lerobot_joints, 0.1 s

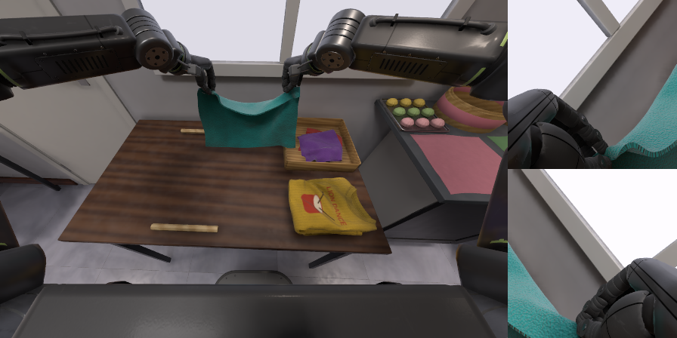R joints 115 39 -108 99 73 -48 50, 612 -98 1072, 19 8 -98, 91 35 21, 0, tips 13 37 103, 17 43 105, 3 45 106, -10 38 102, -24 40 92. L joints 119 43 -113 99 81 -43 41, 612 132 1071, 18 -8 -98, -90 39 -20, 2, tips 14 -32 104, 18 -46 106, 4 -47 105, -11 -40 103, -23 -41 92. Torso joints 677. Base. Head 0 54. Camera 127 0 1338, 59 0 -81, 0 -100 0
{"right_j1.pos": 115.3, "right_j2.pos": 39.2, "right_j3.pos": -108.0, "right_j4.pos": 99.0, "right_j5.pos": 73.4, "right_j6.pos": -48.3, "right_j7.pos": 50.2, "right_grip.pos": 0, "right_thumb_x.pos": 13.5, "right_thumb_y.pos": 37.3, "right_thumb_z.pos": 102.9, "right_index_x.pos": 17.4, "right_index_y.pos": 43.1, "right_index_z.pos": 105.0, "right_middle_x.pos": 2.9, "right_middle_y.pos": 45.5, "right_middle_z.pos": 106.1, "right_ring_x.pos": -10.4, "right_ring_y.pos": 38.4, "right_ring_z.pos": 101.7, "right_little_x.pos": -23.6, "right_little_y.pos": 40.1, "right_little_z.pos": 92.1, "left_j1.pos": 118.6, "left_j2.pos": 43.3, "left_j3.pos": -113.0, "left_j4.pos": 98.5, "left_j5.pos": 80.7, "left_j6.pos": -43.2, "left_j7.pos": 40.7, "left_grip.pos": 3, "left_thumb_x.pos": 14.2, "left_thumb_y.pos": -31.5, "left_thumb_z.pos": 103.9, "left_index_x.pos": 18.3, "left_index_y.pos": -45.6, "left_index_z.pos": 105.6, "left_middle_x.pos": 3.8, "left_middle_y.pos": -47.5, "left_middle_z.pos": 105.4, "left_ring_x.pos": -10.9, "left_ring_y.pos": -40.0, "left_ring_z.pos": 102.7, "left_little_x.pos": -22.8, "left_little_y.pos": -41.1, "left_little_z.pos": 91.8, "t1.pos": 677.4, "forward.pos": 0.0, "left.pos": 0.0, "turn_left.pos": 0.0, "pan.pos": 0.1, "tilt.pos": 53.9}

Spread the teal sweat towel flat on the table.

{"right_j1.pos": 117.8, "right_j2.pos": 40.6, "right_j3.pos": -105.8, "right_j4.pos": 98.1, "right_j5.pos": 77.7, "right_j6.pos": -49.5, "right_j7.pos": 45.2, "right_grip.pos": 0, "right_thumb_x.pos": 14.6, "right_thumb_y.pos": 52.8, "right_thumb_z.pos": 95.7, "right_index_x.pos": 16.6, "right_index_y.pos": 33.3, "right_index_z.pos": 100.8, "right_middle_x.pos": 3.7, "right_middle_y.pos": 38.2, "right_middle_z.pos": 102.8, "right_ring_x.pos": -10.4, "right_ring_y.pos": 38.3, "right_ring_z.pos": 101.7, "right_little_x.pos": -23.6, "right_little_y.pos": 40.0, "right_little_z.pos": 92.1, "left_j1.pos": 121.6, "left_j2.pos": 43.7, "left_j3.pos": -111.2, "left_j4.pos": 97.6, "left_j5.pos": 84.0, "left_j6.pos": -45.1, "left_j7.pos": 38.1, "left_grip.pos": 0, "left_thumb_x.pos": 15.2, "left_thumb_y.pos": -51.1, "left_thumb_z.pos": 95.7, "left_index_x.pos": 16.7, "left_index_y.pos": -34.5, "left_index_z.pos": 101.0, "left_middle_x.pos": 4.0, "left_middle_y.pos": -40.4, "left_middle_z.pos": 102.1, "left_ring_x.pos": -10.6, "left_ring_y.pos": -39.9, "left_ring_z.pos": 102.2, "left_little_x.pos": -23.1, "left_little_y.pos": -41.7, "left_little_z.pos": 91.8, "t1.pos": 677.5, "forward.pos": 0.0, "left.pos": -0.2, "turn_left.pos": 0.0, "pan.pos": 0.3, "tilt.pos": 53.9}
